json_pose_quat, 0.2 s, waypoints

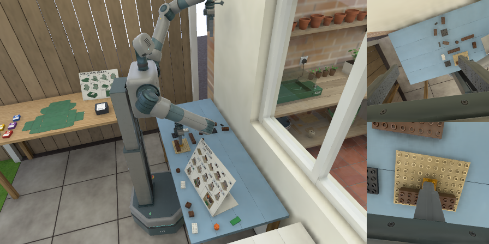R 238 95 36, -1 0 -100, 17 -99 0, 0. L 533 413 817, 0 0 -100, 0 -100 0, 128. Base. Camera 238 -1368 1358, 2 80 -60, 99 -7 -7
{"right": {"position": [0.238, 0.095, 0.036], "rotation": [0.000, 0.996, 0.086, -0.003], "gripper": 0.000}, "left": {"position": [0.533, 0.413, 0.817], "rotation": [0.001, 1.000, 0.000, -0.001], "gripper": 0.128}, "base": [0.000, 0.000, 0.000]}

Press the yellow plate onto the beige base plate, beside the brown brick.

{"right": {"position": [0.238, 0.094, 0.029]}, "left": {"position": [0.532, 0.413, 0.817]}}
